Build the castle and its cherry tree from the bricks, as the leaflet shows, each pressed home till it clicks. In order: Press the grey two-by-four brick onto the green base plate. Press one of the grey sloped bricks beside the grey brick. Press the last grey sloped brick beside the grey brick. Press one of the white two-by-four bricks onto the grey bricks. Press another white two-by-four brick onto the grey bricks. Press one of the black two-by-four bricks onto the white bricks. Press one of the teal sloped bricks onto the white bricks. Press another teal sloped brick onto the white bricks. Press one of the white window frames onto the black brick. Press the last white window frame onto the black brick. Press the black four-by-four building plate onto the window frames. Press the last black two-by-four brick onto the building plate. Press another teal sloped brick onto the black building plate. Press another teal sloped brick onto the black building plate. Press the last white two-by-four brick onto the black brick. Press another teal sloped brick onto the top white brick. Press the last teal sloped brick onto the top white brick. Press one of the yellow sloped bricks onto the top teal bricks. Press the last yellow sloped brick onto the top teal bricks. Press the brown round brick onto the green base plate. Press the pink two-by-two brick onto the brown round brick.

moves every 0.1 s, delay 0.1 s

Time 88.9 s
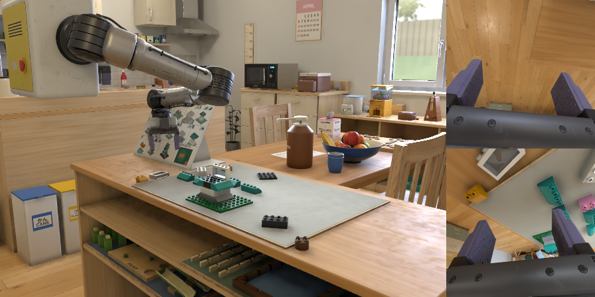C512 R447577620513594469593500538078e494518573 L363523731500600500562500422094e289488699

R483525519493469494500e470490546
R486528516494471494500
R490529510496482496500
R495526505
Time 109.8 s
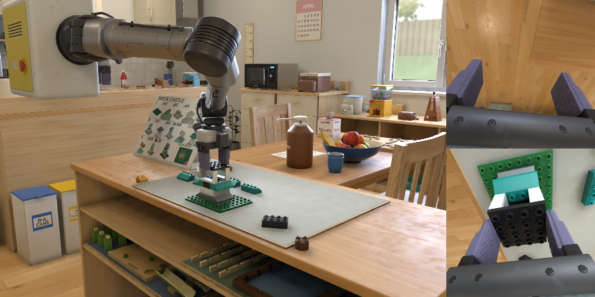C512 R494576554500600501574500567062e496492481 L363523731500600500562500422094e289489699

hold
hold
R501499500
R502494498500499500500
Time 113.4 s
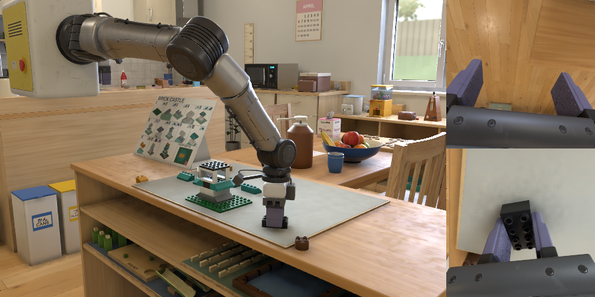C512 R533600502500600500522500597030e488493471 L363523731500600500562500422094e289488699

R499484500
R497471504500502500500
R493461510500505500500
R486458519500509500500
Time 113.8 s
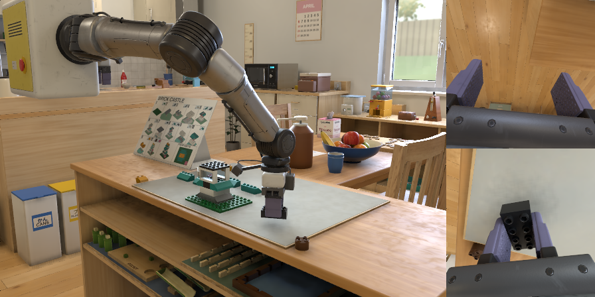C512 R532592503500600500524500597030e485491467 L363523731500600500562500422094e289488699

R479462527500512500500
R474468534500513500500
R471473538500513500500
R469478540500513501500
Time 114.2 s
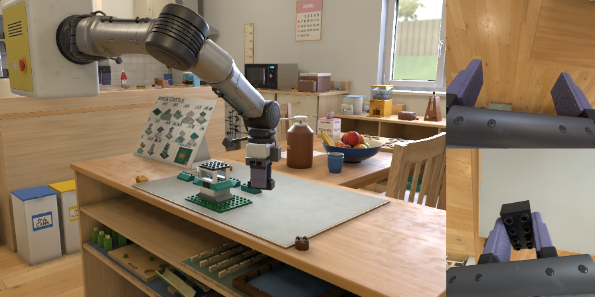C512 R524577515501600500540500592030e479488461 L363523731500600500562500422094e289488699

R469482541500512501500
R468485543500512500500
R468487543501512500500
R467490543501513500500
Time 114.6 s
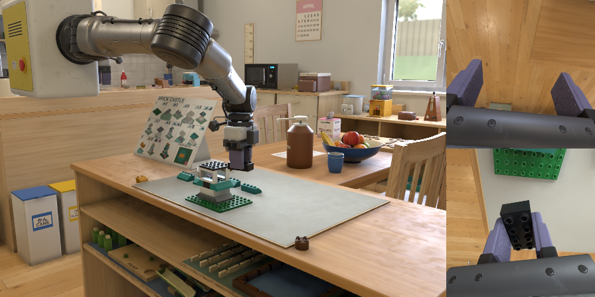C512 R511569532501600499555500583030e481488463 L363523731500600500562500422094e289488699

R468492542500514501500
R470496540500514501500
R473499535500513500500
R481504523500509500500e516502520
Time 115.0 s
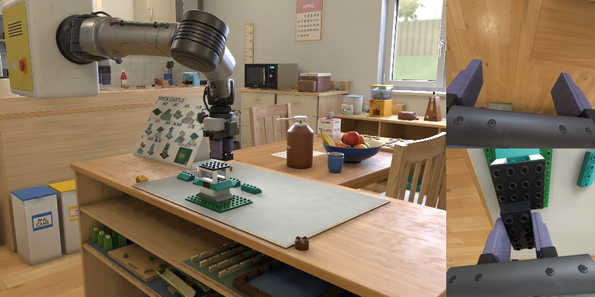C512 R498567549500600500570500571030e489490472 L363523731500600500562500422094e289488699

R490508512
R497506505
hold
hold
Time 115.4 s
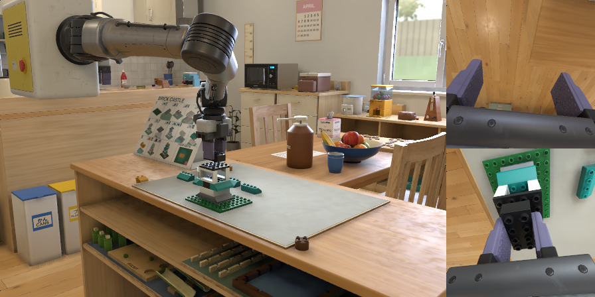C512 R494569554500600500574500567030e494491478 L363523731500600500562500422094e289489699

hold
R500504500
R500509500
R500509500
R500506500500501500500
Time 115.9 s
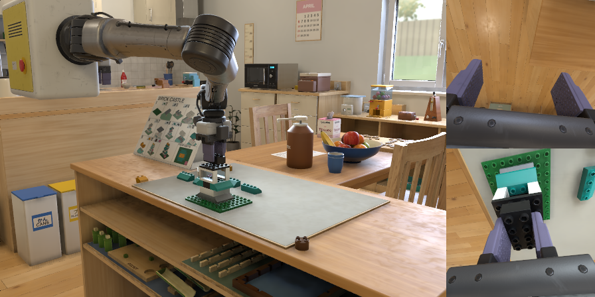C512 R494571554500600500574500567030e494491479 L363523731500600500562500422094e289489699

R501503499
hold
R501501500
R500501501
R499501501
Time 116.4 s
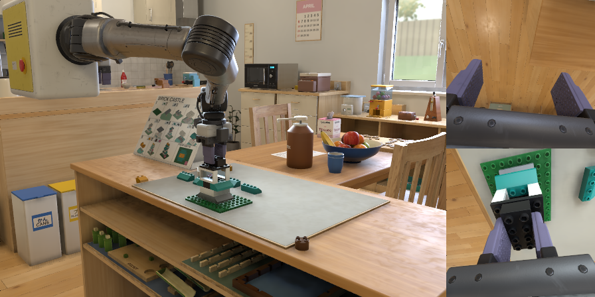C512 R494572554500600500575500567030e495492479 L363523731500600500562500422094e289489699

R498501501
R498501500
R498502499
R498505498
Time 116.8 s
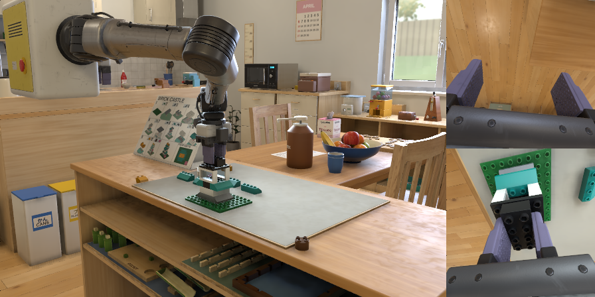C512 R494572554500600500575500567030e495492480 L363523731500600500562500422094e289489699

R498510499
R497513498500500501500
R496515498
hold
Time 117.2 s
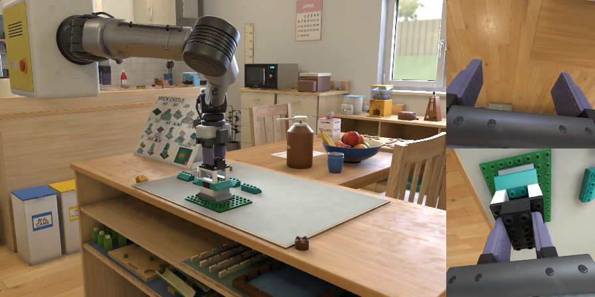C512 R494573554500600500574500567030e495492480 L363523731500600500562500422094e289488699

R495514498
hold
hold
R498507499
R499502500500500500511
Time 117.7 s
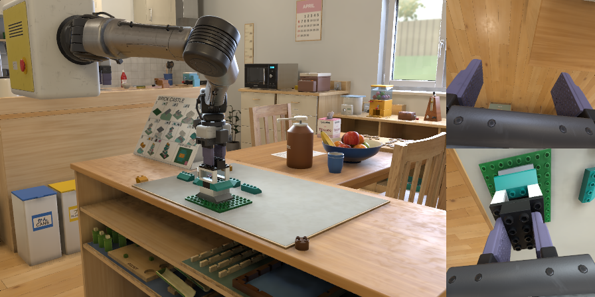C512 R494573554501600501574499567030e495492480 L363523731500600500562500422094e289489699

R500500500
hold
hold
R500499500
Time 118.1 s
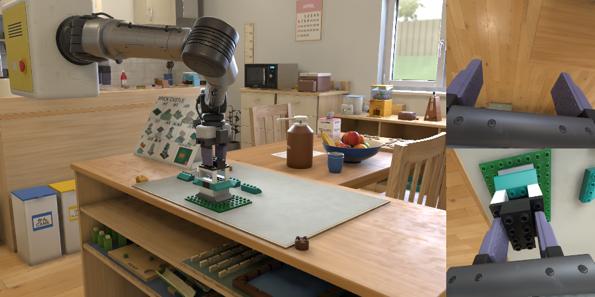C512 R494573554501600501574499567041e495492479 L363523731500600500562500422094e289489699

R500493500
R502485501500502500500
R506480504500513500500
R510480507500524500537
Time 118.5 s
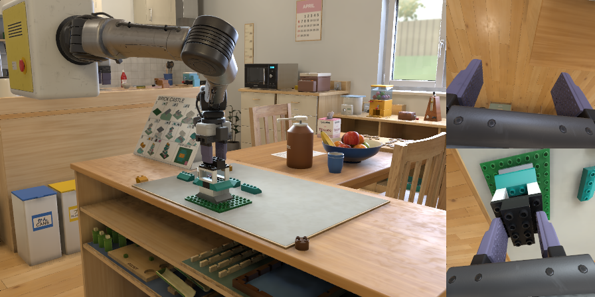C512 R494570554501600501575499566041e494491479 L363523731500600500562500422094e289489699

R516484512500532500500
R520490515500535500500e509496513
R523497518500536500500e512496519
R525501519500536500500e512501521
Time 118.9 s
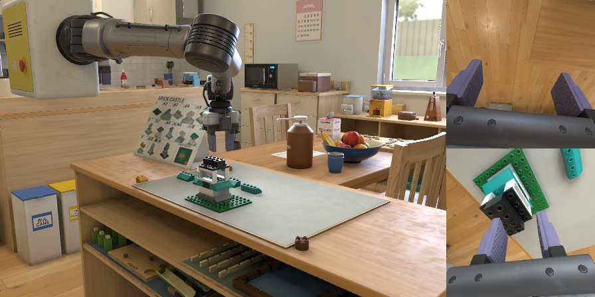C512 R500564558501600500595499531046e496490481 L363523731500600500562500422094e289488699

R526506520500536500500e512505523
R527511520500536500500e512506524
R527515521500536500500
R527520520500536500500
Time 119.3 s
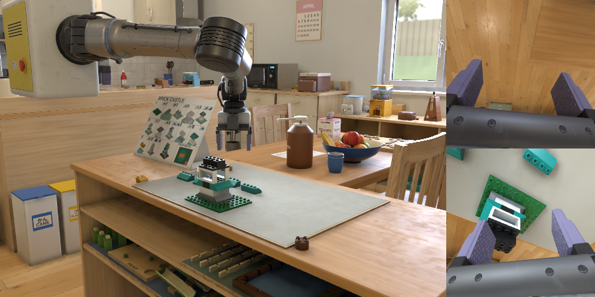C512 R510566566500600500598500480078e501491490 L363523731500600500562500422094e289488699

R524527519500535500500
R522535516500534500500
R516543512501527499500
R511546508501518499500
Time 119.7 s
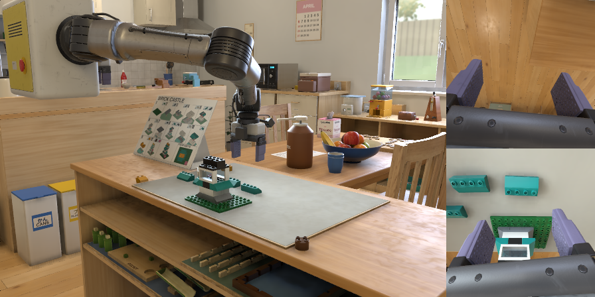C512 R521576574499600499576500435078e505497501 L363523731500600500562500422094e289488699

R505539504500508499500e502516518
R502526501500502500500
R501515500
R500509499
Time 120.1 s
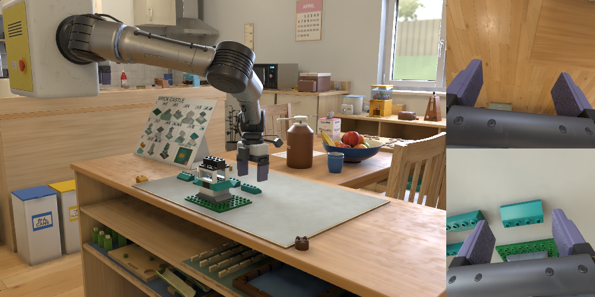C512 R524592576500600500565500424078e506503509 L363523732500600500562500422094e289488699

R499504500
hold
hold
hold
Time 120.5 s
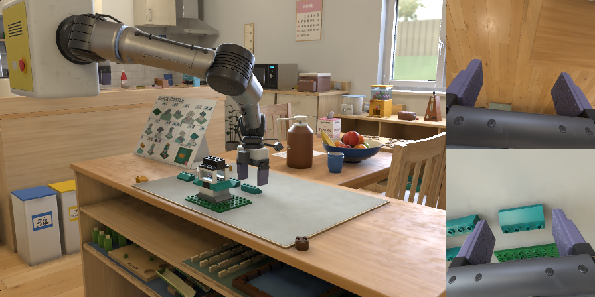C512 R524594576500600500565500424078e506505509 L363523731500600500562500422094e289488699

R501503500
R501506500
R500511500
R500513500500500500472
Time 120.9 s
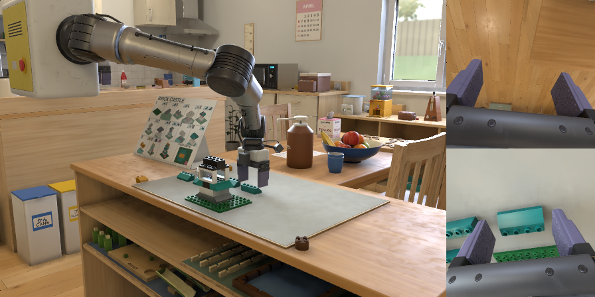C512 R524596576500600500565500424078e506505509 L363523731500600500562500422094e289488699

R500512500
R500509500
hold
hold
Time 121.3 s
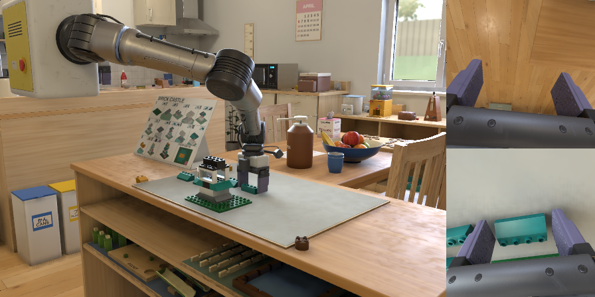C512 R524600576500600500565500424075e505508511 L363523731500600500562500422094e289488699

hold
hold
R500500500
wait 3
R500494500
R500487500
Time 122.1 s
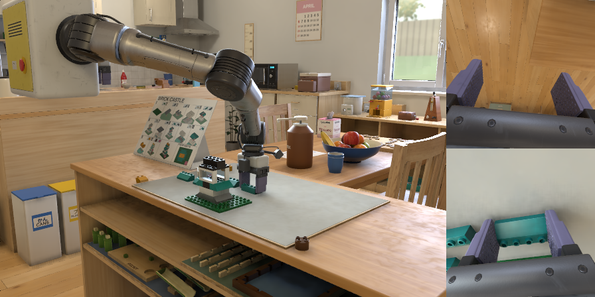C512 R524600576500600500565500424062e505508511 L363523731500600500562500422094e289488699

R499474499
R497464498
R493456495
R488455491
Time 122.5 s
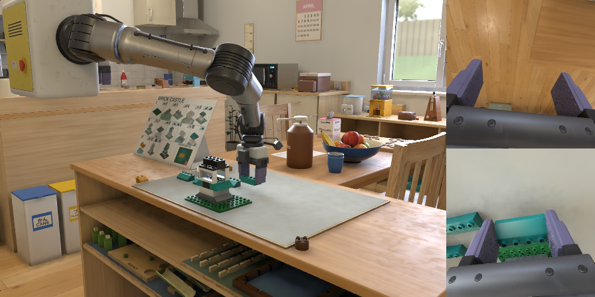C512 R523591576500600500565500424062e505503507 L363523731500600500562500422094e289488699

R481457487500499500500e495476473
R476461483
R471466479
R468472477499499501500
